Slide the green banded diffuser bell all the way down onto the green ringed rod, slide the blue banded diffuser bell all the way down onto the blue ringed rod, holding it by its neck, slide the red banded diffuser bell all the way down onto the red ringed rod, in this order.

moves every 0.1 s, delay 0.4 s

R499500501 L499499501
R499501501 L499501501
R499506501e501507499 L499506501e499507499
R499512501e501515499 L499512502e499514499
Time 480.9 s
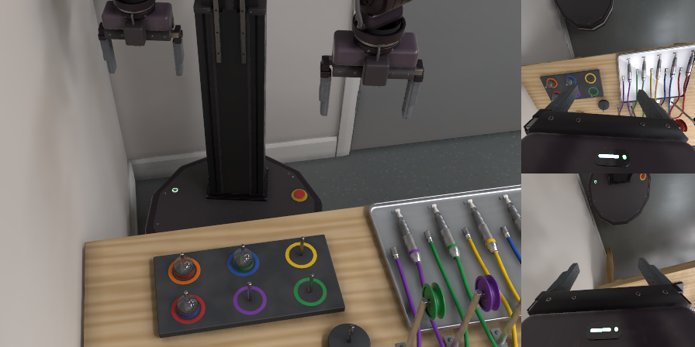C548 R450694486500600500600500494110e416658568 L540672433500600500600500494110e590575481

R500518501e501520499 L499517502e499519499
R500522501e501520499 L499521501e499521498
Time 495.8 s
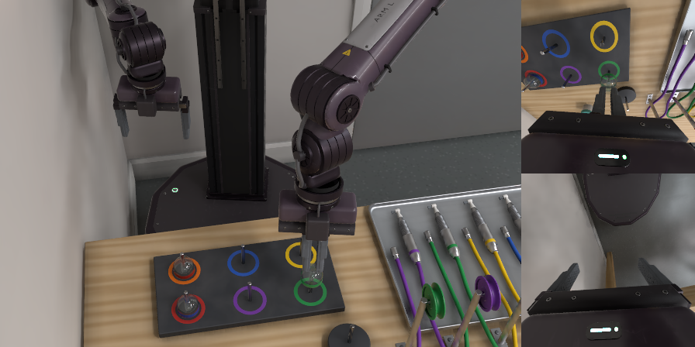C548 R450734486500600500600500494110e417698568 L521721397498597474600500494009e569624465

L500502501
hold
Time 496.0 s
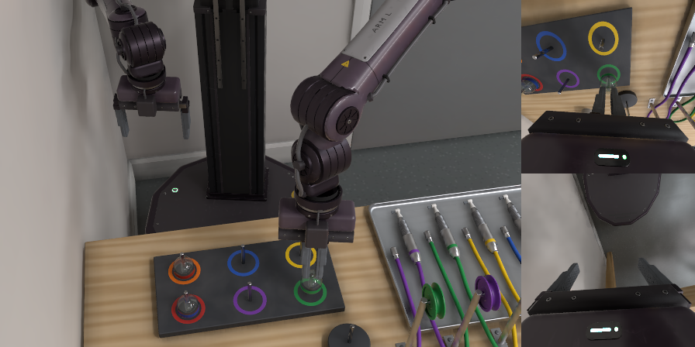C548 R450734486500600500600500494110e417698568 L522726397499597475600500494009e568626465

hold
hold
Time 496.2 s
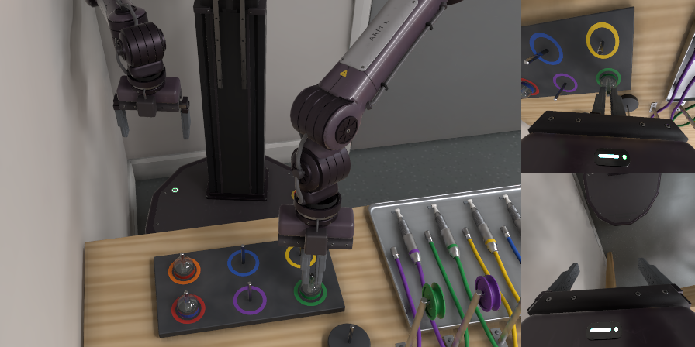C548 R450734486500600500600500494110e417698568 L522729397498597475600500494009e567628464

hold
L500500501500500500515
hold
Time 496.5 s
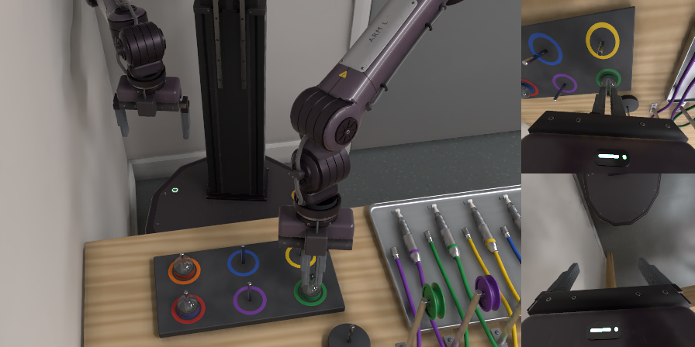C548 R450734486500600500600500494110e417698568 L522729397498597474600500494009e567628464

hold
hold
L499499501
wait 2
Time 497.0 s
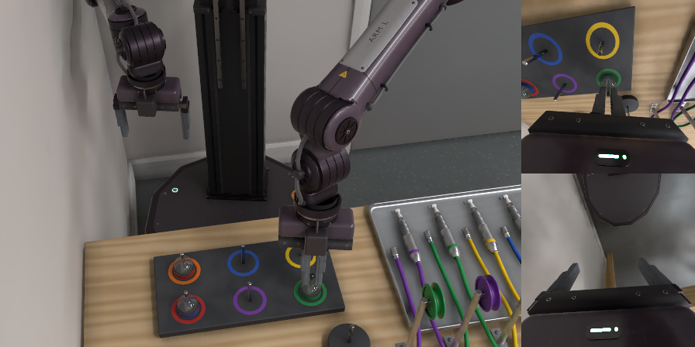C548 R450734486500600500600500494110e417698568 L522729397498597474600500494014e567628464

hold
L500487501
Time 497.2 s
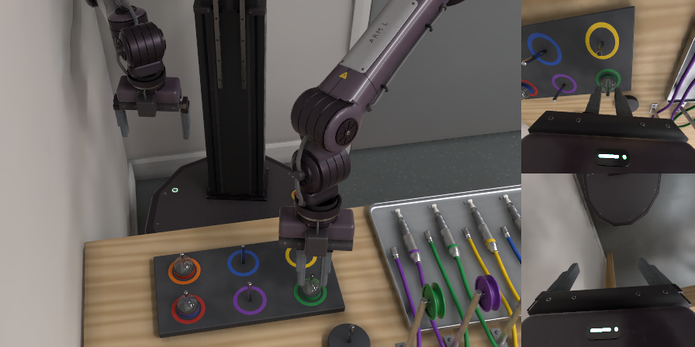C548 R450734486500600500600500494110e417698568 L522730397498597474600500494024e567628464

L498476501500499500506
L489471499
L477474498500500500500
